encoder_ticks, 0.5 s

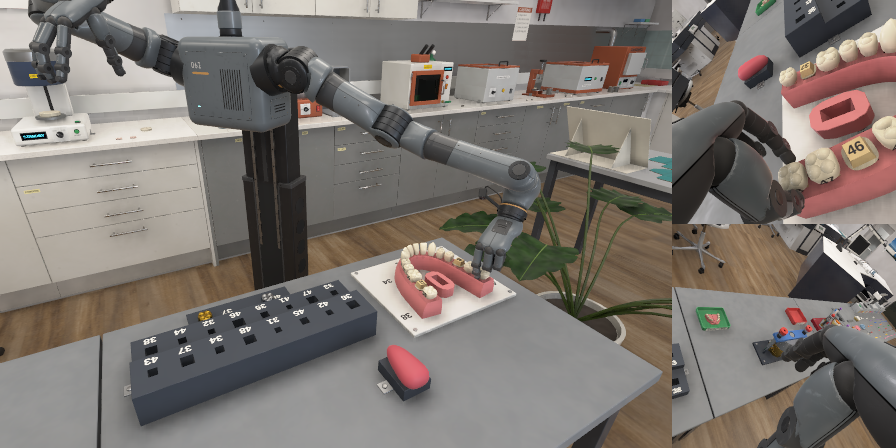R joints 106 40 -63 85 -105 94 -114, 535 67 513, 0 0 -100, 100 0 0, 96, tips 17 -13 122, 29 106 123, 6 107 125, -18 107 121. L joints -16 58 49 39 85 -83 -93, 157 773 66, 0 2 -100, -96 29 0, 15, tips 16 -24 124, 25 -66 125, 6 -45 63, -14 -42 56. Torso joints 802. Base. Camera 1012 770 571, -82 -37 -44, -42 91 1
3257,2506,1332,3011,859,3115,747,96,17,-13,122,29,106,123,6,107,125,-18,107,121,1861,2703,2607,2488,3019,1105,986,15,16,-24,124,25,-66,125,6,-45,63,-14,-42,56,802,0,0,2048

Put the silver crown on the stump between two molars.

3257,2506,1332,3011,859,3115,747,96,17,-13,122,29,106,124,6,107,125,-18,107,121,1860,2704,2608,2491,3019,1104,988,23,17,-20,124,26,-73,125,6,-44,74,-13,-40,65,802,0,0,2048
